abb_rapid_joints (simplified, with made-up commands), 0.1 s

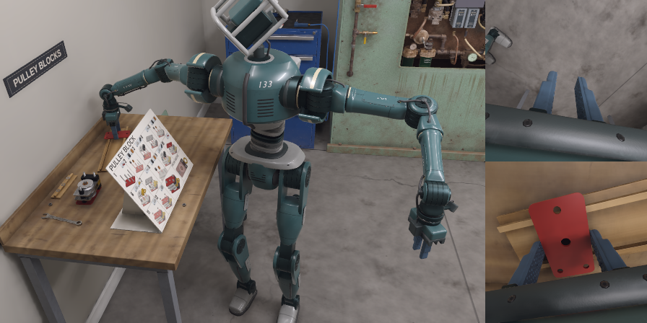R joints 110 127 -123 56 -91 70 -7, -16 -753 30, 0 0 -100, 86 50 0, 64. L joints 92 96 -111 84 -88 72 -66, 309 622 101, 0 0 -100, 80 60 0, 26. Torso joints 495. Base. Camera 1339 565 1042, -75 -37 -56, -42 91 -4
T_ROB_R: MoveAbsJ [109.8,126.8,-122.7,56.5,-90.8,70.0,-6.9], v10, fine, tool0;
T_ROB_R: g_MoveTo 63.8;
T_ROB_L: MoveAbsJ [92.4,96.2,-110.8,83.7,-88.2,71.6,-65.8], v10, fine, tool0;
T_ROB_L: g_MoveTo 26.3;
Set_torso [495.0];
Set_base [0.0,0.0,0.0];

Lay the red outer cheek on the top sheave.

T_ROB_R: MoveAbsJ [107.2,127.2,-120.0,58.4,-90.5,71.1,-6.2], v150, fine, tool0;
T_ROB_R: g_MoveTo 55.4;
T_ROB_L: MoveAbsJ [92.4,96.2,-110.9,83.5,-88.1,71.5,-65.9], v10, fine, tool0;
